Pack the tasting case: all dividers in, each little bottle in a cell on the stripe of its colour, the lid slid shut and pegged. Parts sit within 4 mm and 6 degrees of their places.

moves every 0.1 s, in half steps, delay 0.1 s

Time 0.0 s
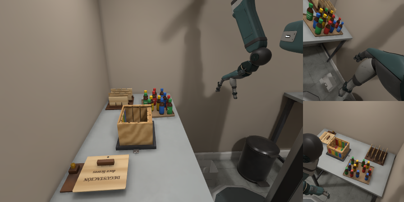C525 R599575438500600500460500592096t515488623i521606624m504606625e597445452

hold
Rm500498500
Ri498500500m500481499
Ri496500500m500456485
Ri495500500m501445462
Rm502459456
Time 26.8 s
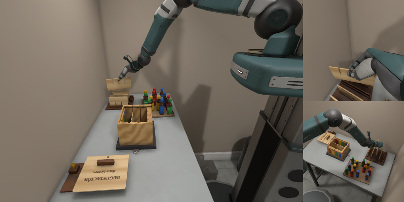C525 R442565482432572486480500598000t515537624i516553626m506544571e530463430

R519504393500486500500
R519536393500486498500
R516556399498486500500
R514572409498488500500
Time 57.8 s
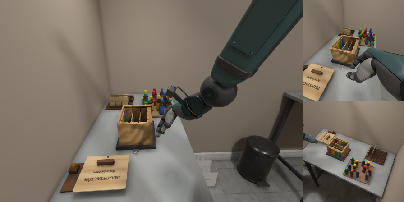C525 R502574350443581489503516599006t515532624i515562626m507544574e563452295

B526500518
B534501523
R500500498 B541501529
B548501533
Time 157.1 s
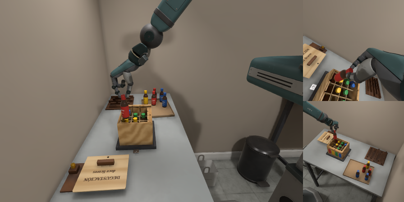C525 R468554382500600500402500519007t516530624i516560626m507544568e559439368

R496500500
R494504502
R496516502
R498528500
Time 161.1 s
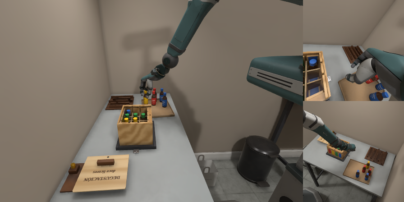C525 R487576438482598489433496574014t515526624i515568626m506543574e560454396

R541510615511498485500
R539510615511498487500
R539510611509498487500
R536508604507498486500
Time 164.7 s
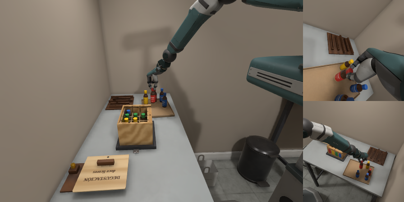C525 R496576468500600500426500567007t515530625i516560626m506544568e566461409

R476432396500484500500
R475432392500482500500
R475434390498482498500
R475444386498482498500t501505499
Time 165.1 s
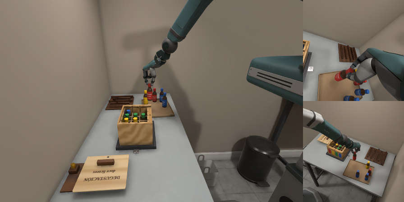C525 R492562447499600501419499558007t515530625i516560626m506544568e567446397

R473456382498480500500
R471474380500478500500
R470488376498478498500
R472498376498478498500
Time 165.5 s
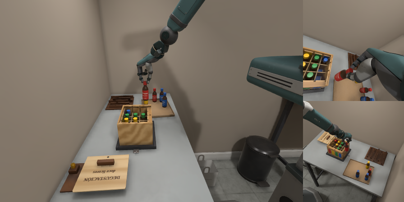C525 R487553423499600501411499546007t515530625i516560626m506544568e568436385

R472500376500478500500
R473504382500478500500
R475504392500480500500
R481504413498484500500
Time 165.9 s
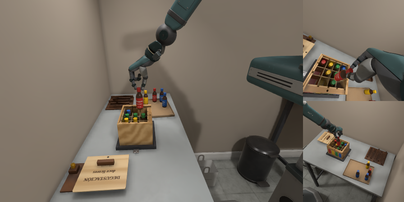C525 R482553401500600500405500532007t515530625i516560626m506544568e565434375

R486502433498488500500
R491500455500492500500
R494500474
R497500486
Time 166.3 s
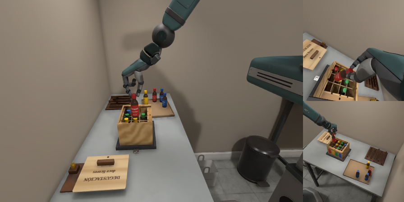C525 R478554384500600500402500521007t515530625i516560626m506544568e563434369

R500500494500500500500
hold
hold
R500498500
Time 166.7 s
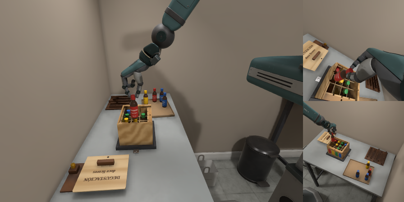C525 R477554382500600500402500521007t515530625i516560626m506544568e563435368

hold
Rt502504499
hold
hold
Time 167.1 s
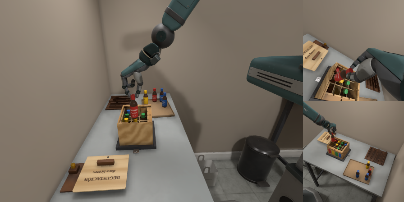C525 R477554382500600500402500521007t516530625i516560626m506544568e563435368

R498500502
R494504504
R496514502
R498528500
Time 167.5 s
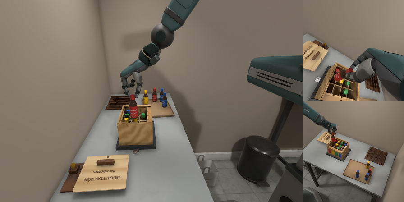C525 R477554382500600500402500521007t517530625i516560626m506544568e563435368

R500540498
R500550496
R500552496
R500552498
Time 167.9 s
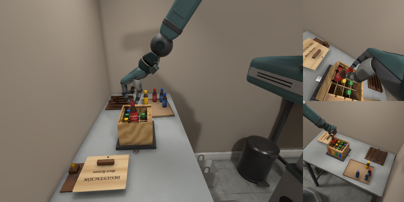C525 R477562382500600500402500521007t517530625i516560626m506544568e559440369

R502554500t499504499
R504558500
R504562500
R502562500
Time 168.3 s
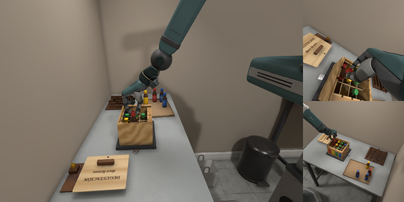C525 R477572382500600500402500521007t516530625i516560626m506544568e553448370

R500546500
R502530500t500503499i500497499
R502516500t500501500i500499500
R500510500t500499500i500501500
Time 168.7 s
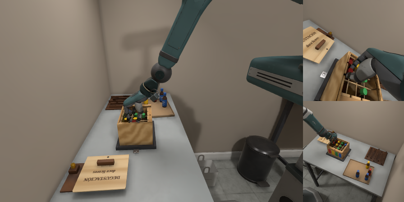C525 R477584382500600500402500521007t516530625i516560626m506544568e550456371

Rt500497500i500503500
Rt500495500i500505500
R502500500500500500500
hold
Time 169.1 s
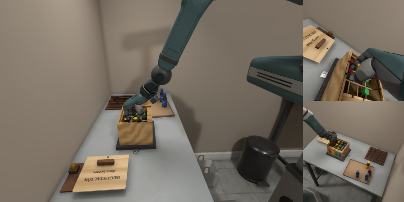C525 R477586382500600500402500521010t516528625i516562626m506544568e549457371

Rt500501500i499502500m500500502
Rt500502500
R500486498m500500502
R500462498i500499499m500500502
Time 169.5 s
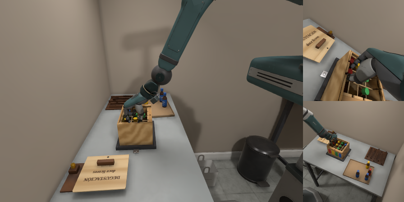C525 R477586382500600500402500521014t516526625i515567626m506544569e549457371

R507456514500502500500t499499500i500501499m500500502
R520472539500508500500m500500502
R532488568500514500500m500500502
R542492591500518500500m500500502
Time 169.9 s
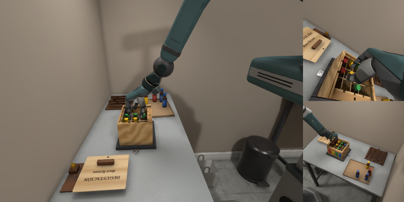C525 R479579385500600500403500523014t515526625i515567625m506544572e552451372

R550490603500522500500
R553488607500522500500m500500501
R551488609500522500500
R551492609500524500500
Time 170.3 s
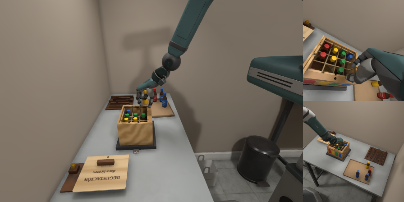C525 R489577408500600500408500539015t515526625i515568625m506544574e557448382

R553496609500524500500
R553498611500522500500
R553502611502522500500
R553506609500522500500
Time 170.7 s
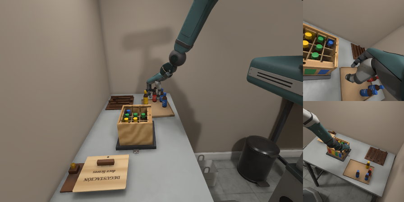C525 R500576431500600500416500554015t515526625i515568625m506544574e563447393

R553510609500522498500
R553510609500522500500
R553510607502520500500
R554512604502520500500
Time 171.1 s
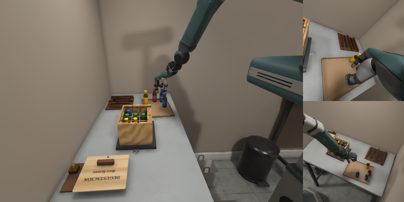C525 R511578453500600500426500567015t515526625i515568625m506544574e569450404

R545508589500516500500
R532506566500512500500
R519502541502508500500
R513502521
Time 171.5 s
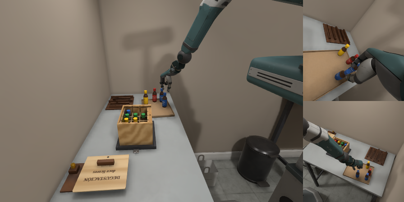C525 R518580470500600500434500575015t515526625i515568625m506544574e574455412

R507502508
R504500502500500500500
hold
hold
R500500500
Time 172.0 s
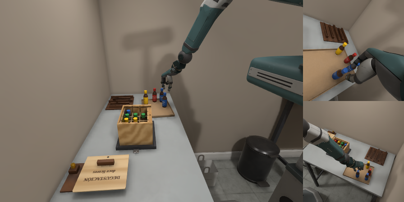C525 R519580471500600500435500576015t515526625i515568625m506544574e575455413

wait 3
R490516499500498500500
R482530499
R484532499500498500500
R494526500t500506500i500496500
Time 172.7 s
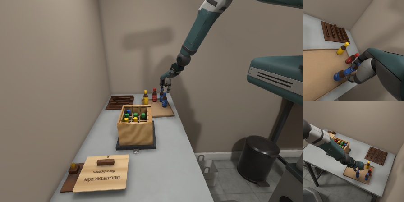C525 R518583471500600500434500575015t515526625i515568625m506544574e573459414

R500518500
R502510500t500506500i500495500
Rt500506500i500495500
R500502500t500505500i500495500
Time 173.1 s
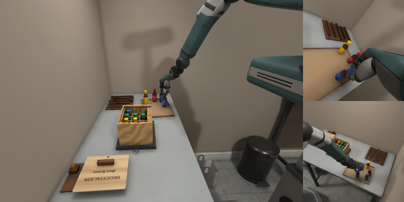C525 R517587471500600500434500575008t515531625i515564625m506544574e572462415

Rt500502499i500498499
Rt501504498i501496498m500500499
R500498500m500500497
R500482500t501506498i501495499
R500468500t500506499m500500497
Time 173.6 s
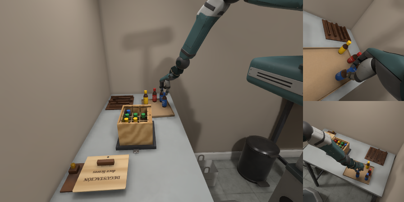C525 R517587471500600500434500575006t515532624i516562625m506544573e572462415

R496474494
R491486485500498500500i500495499m500500498
R480478471500494500500
R471458458500490500500
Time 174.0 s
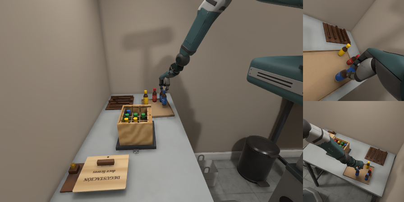C525 R515582469500600500433500574005t515533625i515563625m506544569e572458413

R462440440500486500500
R452430427500484500500
R443426418498482500500
R439426412498482500500
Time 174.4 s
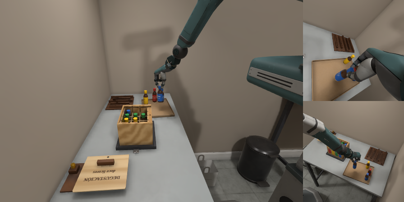C525 R507570456500600501425499567005t515533625i515563626m506544569e571449405

R438432406500480500500
R436440402500478500500
R432456400500478500500
R430472400498478500500
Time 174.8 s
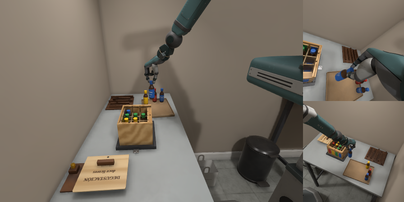C525 R495557439500600501417499556005t515533625i515563626m506544569e570439393

R432486402498480500500
R440494408498480500500
R451500423500484500500
R462500442500488500500
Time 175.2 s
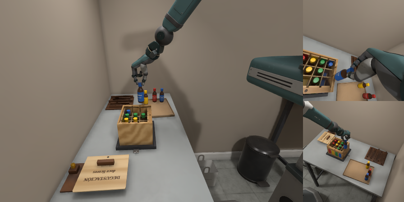C525 R481554418500600500409500542005t515533625i515563626m506544569e565438384

R476500462500492500500
R485500477
R493498488
R498498494500500502500
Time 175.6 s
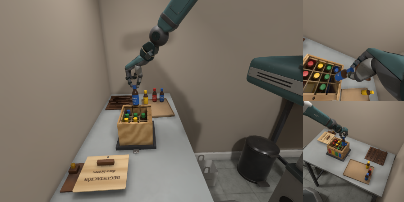C525 R476554411500600500407500537005t515533625i515563626m506544569e563439380

hold
hold
hold
hold
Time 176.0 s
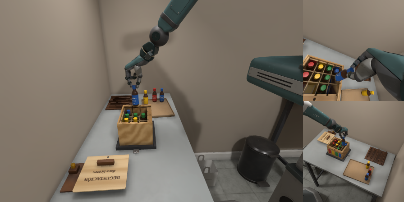C525 R476554410500600500407500537005t515533625i515563626m506544569e563439380

hold
R500516502
R500534504
R500546506
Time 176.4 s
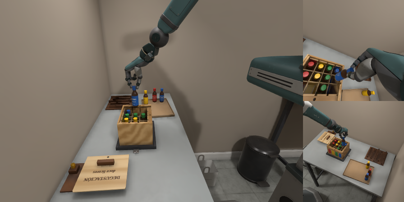C525 R476556410500600500407500537005t515533625i515563626m506544569e562440380

R500552506
R502554504
R502552502
R502552498
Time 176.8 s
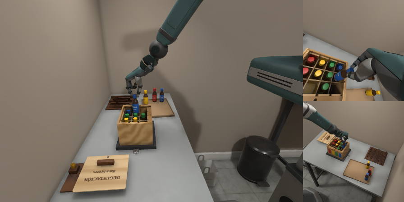C525 R476567411500600500407500537005t515533625i515563626m506544569e558447382

R504556494
R504562494
R502562498
R500548500
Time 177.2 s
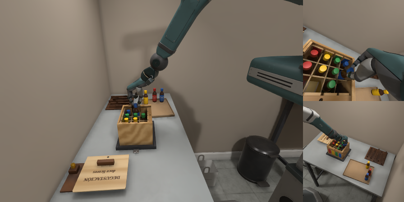C525 R476580411500600500407500537005t515533625i515563626m506544569e554455384

R500530500t500504499i501496499m500500499
R502516500t500501500i500499500m500500499
R502510500t500499500i500501500m500500501
Rt500497500i500503500m500500501
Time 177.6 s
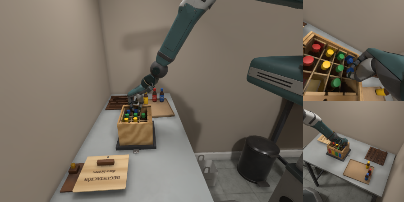C525 R476586411500600500407500537006t515532625i515563626m506544568e551461384

R500500500t500496500i500504500
hold
Ri499501500
Rt500498500
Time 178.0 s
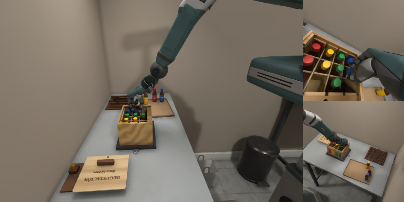C525 R476586411500600500407500537012t515528625i515567626m507544569e551461385

R500496500m500500502
R500476500
R502454504
R505446518500504500500m500500502
R508452541500508500500t500499500i500501500
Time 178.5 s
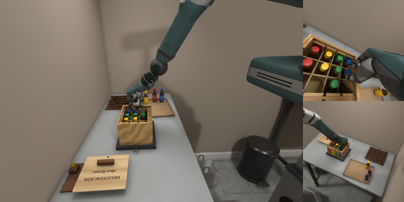C525 R476582411500600500407499537013t515527625i515566626m507544571e553458384

R512468573500514500500m500500502
R516482603500518498500
R519490617500520498500m500500502
R521494619500520500500
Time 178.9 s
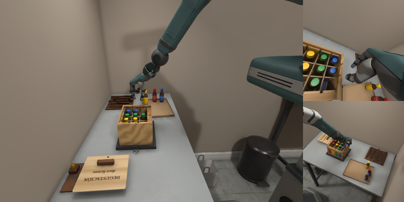C525 R478575422499600500410499544014t515526625i515567626m507544573e557454389

R521500619500518500500
R521506621502518500500
R521514621500518500500
R521518619500518500500
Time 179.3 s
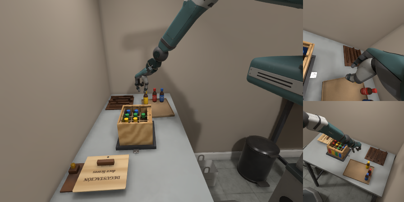C525 R482574450500600500418500557014t515526625i515568626m507544574e560460400

R519522615502516500500
R519522607502514500500
R515516583502510500500
R513510557502508502500
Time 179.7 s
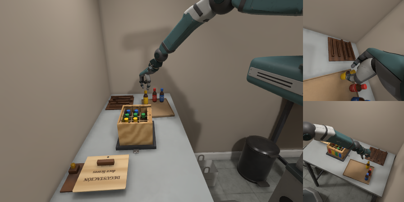C525 R485578471500600499424501566014t515526625i515568626m507544574e563474410

R508506531
R503504514
hold
R502500502500500500500
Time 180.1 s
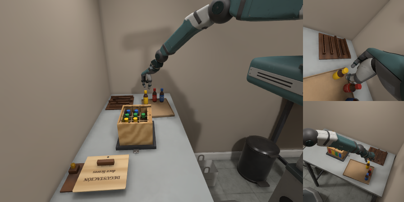C525 R487580481500600500428500569014t515526625i515568626m507544574e564480413

R502498500
hold
hold
hold
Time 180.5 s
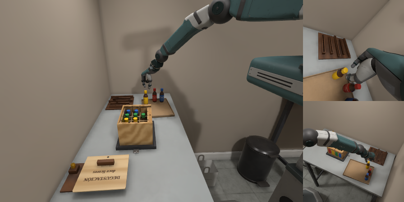C525 R487580482500600500428500569014t515526625i515568626m507544574e564480413

R490514499500498500500
R482530497
R486534497
R494524500t501507500i501493500
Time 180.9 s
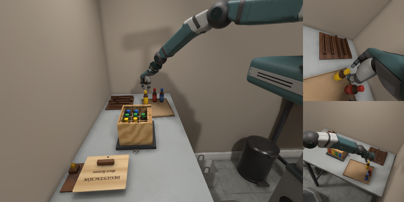C525 R485584481500600500427500569014t515526625i515568626m507544574e564484413

R500514500
R500510500t500507500i500493500
R500506500t500502499
Rt500505498i501494498m500500498
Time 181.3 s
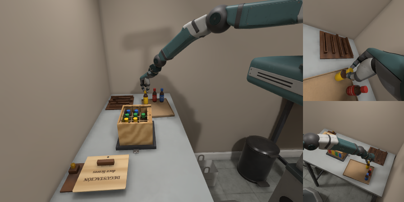C525 R484587481500600500427500569007t515531625i515562626m507544574e563488413

Ri501495498m500500497
Rm500500497
R500496500m500500497
R500482500
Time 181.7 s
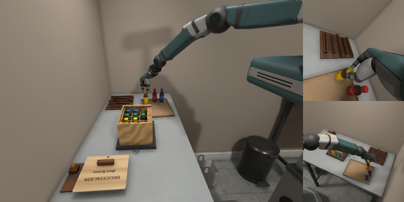C525 R485587481500600500427500569006t515531624i516561626m507544572e563488413

R500468498m500500497
R500474492500498500500
R501484482
R500478464500496500500
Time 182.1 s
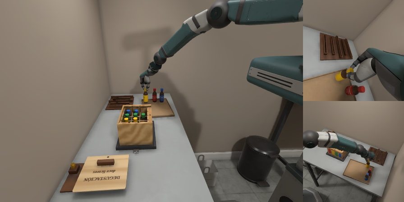C525 R485583480500600500427500568006t515532624i516561626m507544569e563484413

R501462446500494500500
R503444424500490500500
R502432408500488500500
R500428396498488498500
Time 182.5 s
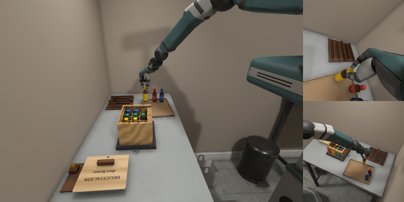C525 R485574467499600501423499564006t515532624i516561626m507544568e563470408

R501428388498486498500
R501432384498484500500
R501438382498484500500
R502452378498482498500
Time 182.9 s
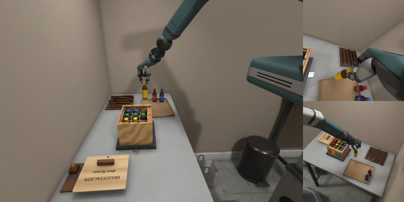C525 R485559445499600501417499556006t515532624i516561626m507544568e565449397

R500468374498480498500
R500482370498480500500
R500492370498480500500
R500498374498480500500
